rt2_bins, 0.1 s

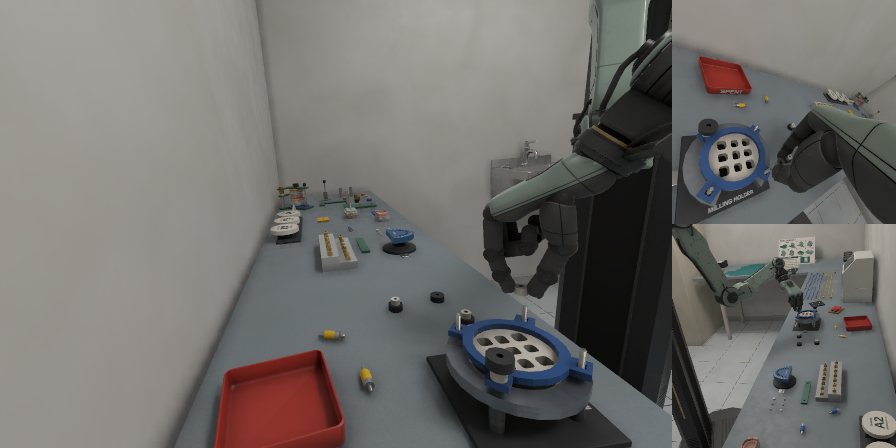R 552 132 122, 0 0 -100, 37 -93 0, 2, tips 20 41 148, 22 70 150, 8 53 77, -14 50 68. Camera 929 355 317, -44 -86 -25, -88 48 -8

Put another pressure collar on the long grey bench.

0 124 111 130 128 128 128 255 128 128 128 128 128 128 128 128 128 128 128 128
